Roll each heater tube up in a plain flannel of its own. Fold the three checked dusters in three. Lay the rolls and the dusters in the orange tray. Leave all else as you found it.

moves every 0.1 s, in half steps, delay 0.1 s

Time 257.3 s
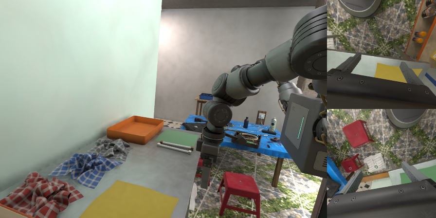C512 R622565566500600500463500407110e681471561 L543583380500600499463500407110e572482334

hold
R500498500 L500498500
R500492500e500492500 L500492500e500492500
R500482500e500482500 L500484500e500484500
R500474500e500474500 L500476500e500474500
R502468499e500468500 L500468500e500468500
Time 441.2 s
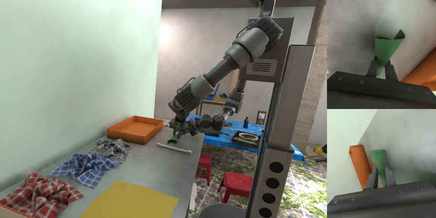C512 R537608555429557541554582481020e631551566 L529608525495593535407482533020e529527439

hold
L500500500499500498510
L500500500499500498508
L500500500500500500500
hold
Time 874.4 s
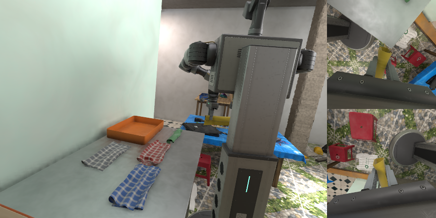C512 R636580566500600500510500400024e690486575 L589580561500600500490500600024e540485584

B501500510
B501500508
B500500506
hold
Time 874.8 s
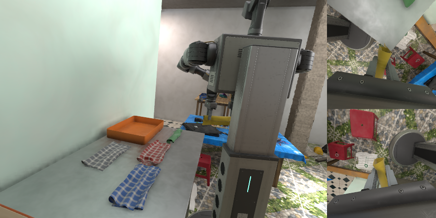C512 R633580567500600500512500401024e687486577 L587580561500600500488500599024e537485583

B500500501
B500500502
B500500505
B501500508
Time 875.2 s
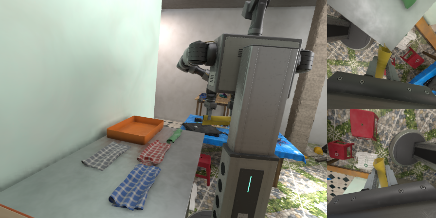C512 R633580566500600500513500401024e687486577 L587580561500600500487500599024e537485583

B501500510
B501500512
B500500514
B500500515
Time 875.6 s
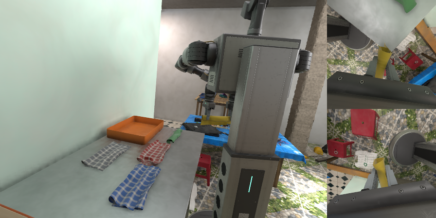C512 R629580568500600500516500401024e682486581 L583580560500600500484500599024e533485580

B500500516
B501500517
B501500518
B501500517
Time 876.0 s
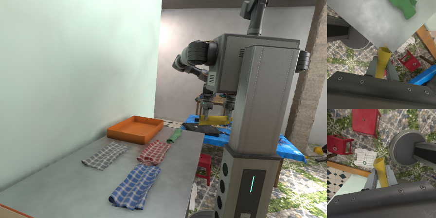C512 R624580569500600500521500402024e677486584 L579580559500600500479500598024e527485577

B501500516
B501500515
B500500514
B500500512
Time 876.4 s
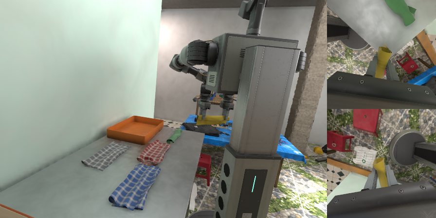C512 R620580570500600500526500403024e671486588 L574580558500600500474500597024e522485573

B500500510
B501500508
B500500506
hold
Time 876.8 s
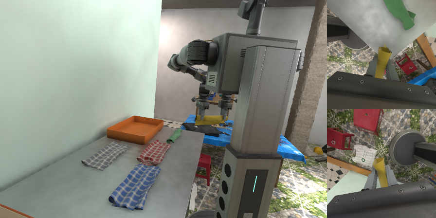C512 R617580570500600500528500404024e668486590 L572580557500600500472500596024e520485571

B500500502
B501500502
B500500505
B500500507
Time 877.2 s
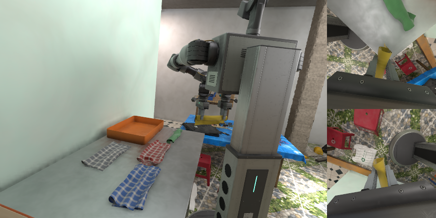C512 R617580571500600500529500404024e668486590 L572580557500600500471500596024e519485571

B500500510
B501500512
B501500514
B501500515
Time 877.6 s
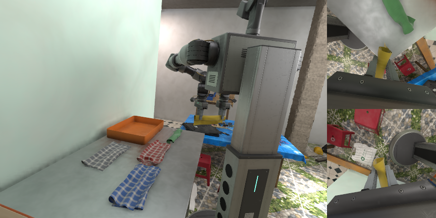C512 R613580571500600500532500405024e663486592 L568580556500600500468500595024e515485568

B500500516
B500500517
B501500517
B501500517
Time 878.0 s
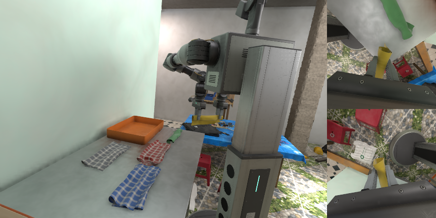C512 R609580571500600500536500407024e659486594 L565580555500600500464500593024e512485564

B501500517
B500500516
B500500514
B500500512
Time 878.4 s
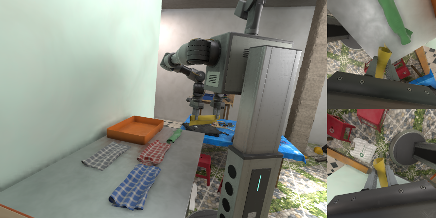C512 R603580572500600500541500409024e651486598 L560580552500600500459500591024e506485559

B501500510
B501500508
B500500506
hold
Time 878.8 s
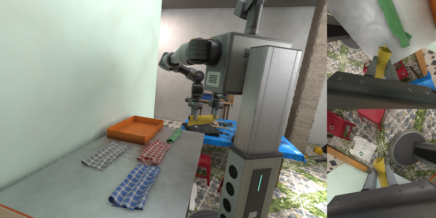C512 R600580572500600500543500410024e648486599 L558580552500600500457500590024e504485556

B500500502
B501500502
B500500505
B500500507
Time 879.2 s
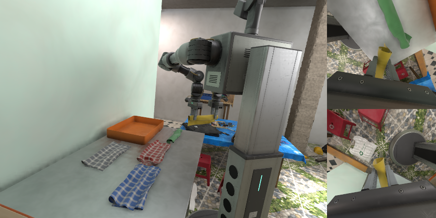C512 R600580572500600500544500410024e647486599 L558580551500600500456500590024e503485556

B500500510
B501500512
B501500514
B501500515
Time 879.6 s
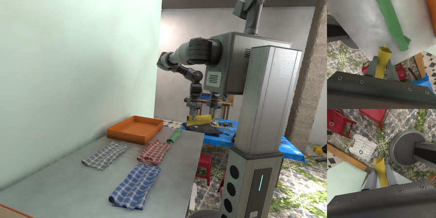C512 R597580572500600500547500412024e644486600 L555580550500600500453500588024e501485553

B500500516
B500500517
B501500517
B501500517
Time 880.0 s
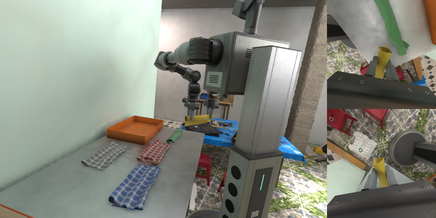C512 R591580571500600500551500414024e636486603 L551580547500600500449500586024e497485547

B501500516
B500500515
B500500514
B501500513
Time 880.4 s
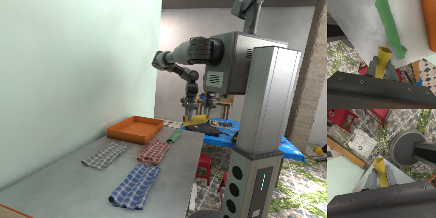C512 R586580571500600500555500417024e630486604 L547580545500600500445500583024e493485542

B501500511
B500500508
B500500506
hold
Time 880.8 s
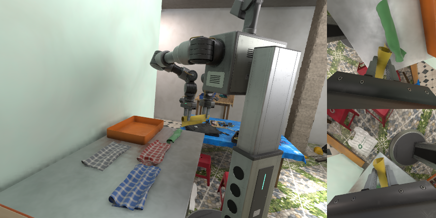C512 R584580570500600500558500418024e626486605 L545580543500600500443500582024e491485539

B500500502
B500500502
B500500504
B500500507
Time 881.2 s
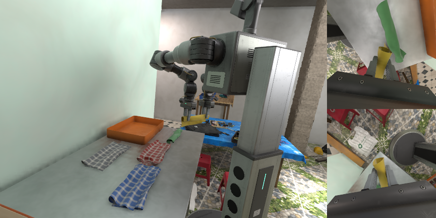C512 R583580570500600500558500419024e625486605 L545580543500600500442500581024e491485539

B500500510
B501500512
B501500513
B501500515
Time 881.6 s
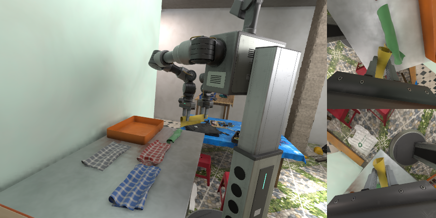C512 R580580569500600500560500420024e622486605 L543580541500600500440500580024e489485536

B500500516
B500500517
B501500517
B501500517
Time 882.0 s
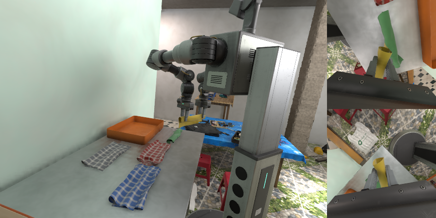C512 R575580568500600500565500424024e614486606 L539580538500600500435500576024e485485529

B501500517
B501500516
B501500515
B500500513
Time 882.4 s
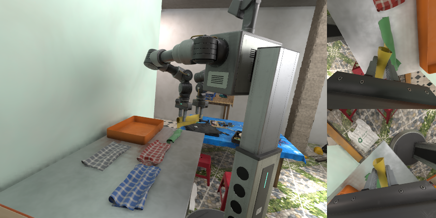C512 R570580567500600500568500427024e607486607 L535580535500600500432500573024e482485524

B500500512
B500500509
B500500507
B500500504
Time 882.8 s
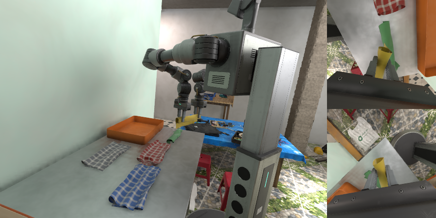C512 R567580566500600500570500429024e603486607 L534580533500600500430500571024e481485520

hold
B500500502
B500500503
B501500506
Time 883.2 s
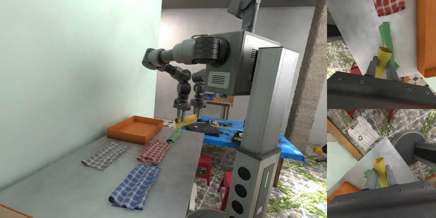C512 R566580566500600500571500429024e602486607 L533580532500600500429500571024e481485519

B501500508
B500500511
B500500513
B501500515
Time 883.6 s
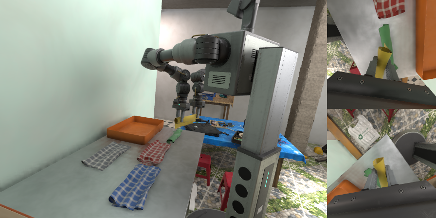C512 R563580565500600500573500432024e598486607 L531580530500600500427500568024e479485516

B501500516
B500500517
B500500517
B501500517
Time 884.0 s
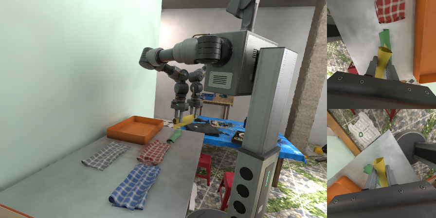C512 R559580563500600500576500435024e591486607 L528580527500600500424500565024e477485509

B501500516
B501500516
B501500515
B501500514
